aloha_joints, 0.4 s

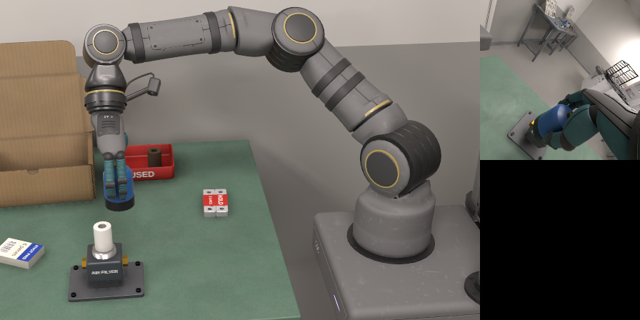R joints 50 51 70 70 -10 81 -81, 517 6 164, -1 0 -100, 2 100 0, 37, tips 13 14 105, 21 64 105, 5 63 105. Torso joints 563. Base. Camera 461 1104 808, -11 -87 -48, -99 12 1
[0.875, 0.885, 1.214, 1.225, -0.174, 1.407, -1.407, 0.46, 0.013, 0.014, 0.105, 0.021, 0.064, 0.105, 0.005, 0.063, 0.105, 0.563, 0.000, 0.000, 0.000]

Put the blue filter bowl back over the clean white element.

[0.620, 1.006, 1.159, 0.949, -0.243, 1.546, -1.476, 0.28, 0.017, 0.052, 0.090, 0.018, 0.044, 0.100, 0.005, 0.043, 0.098, 0.563, 0.000, 0.000, 0.000]
